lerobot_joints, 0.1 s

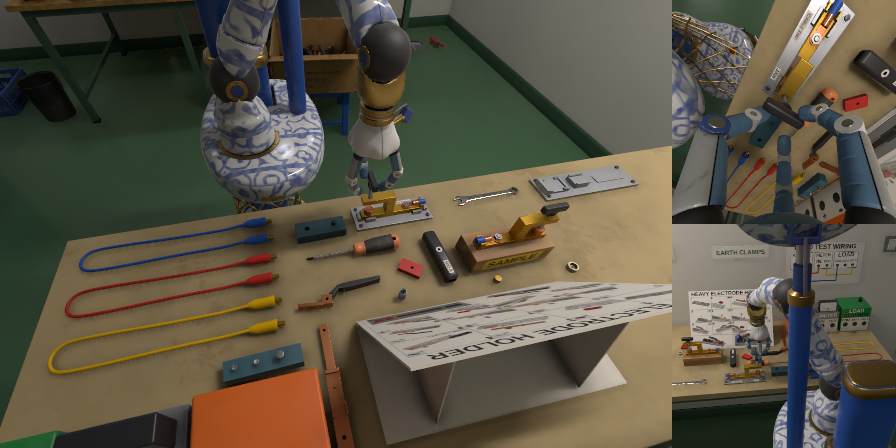R joints -94 24 -68 113 25 60 13, 367 239 127, 0 -1 -100, 100 4 0, 38, tips 0 -27 147, 24 13 147, -23 14 146. Torso joints 450. Base. Camera 812 68 583, -61 14 -78, 22 98 1
{"j1.pos": -94.3, "j2.pos": 24.0, "j3.pos": -68.2, "j4.pos": 113.3, "j5.pos": 25.4, "j6.pos": 59.9, "j7.pos": 12.6, "grip.pos": 27, "thumb_x.pos": 0.0, "thumb_y.pos": -27.0, "thumb_z.pos": 146.6, "index_x.pos": 23.6, "index_y.pos": 13.5, "index_z.pos": 147.0, "middle_x.pos": -23.2, "middle_y.pos": 13.7, "middle_z.pos": 146.4, "t1.pos": 449.6, "forward.pos": 0.0, "left.pos": 0.0, "turn_left.pos": 0.0}

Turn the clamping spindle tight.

{"j1.pos": -100.3, "j2.pos": 28.8, "j3.pos": -76.8, "j4.pos": 114.7, "j5.pos": 31.6, "j6.pos": 61.8, "j7.pos": 38.2, "grip.pos": 26, "thumb_x.pos": 0.0, "thumb_y.pos": -26.4, "thumb_z.pos": 146.7, "index_x.pos": 22.2, "index_y.pos": 13.3, "index_z.pos": 146.8, "middle_x.pos": -23.7, "middle_y.pos": 13.9, "middle_z.pos": 146.4, "t1.pos": 450.2, "forward.pos": 0.1, "left.pos": 0.1, "turn_left.pos": 0.0}
